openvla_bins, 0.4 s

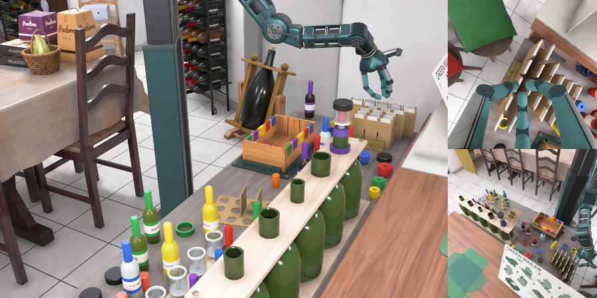R 553 -192 1723, 36 90 23, -51 40 -76, 15, tips 0 -16 152, 14 8 152, -14 8 152. Base. Camera 751, -4 -90 -44

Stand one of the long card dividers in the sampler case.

128 132 130 128 128 128 27 128 128 128 128 128 128 128 128 128 128 128 128
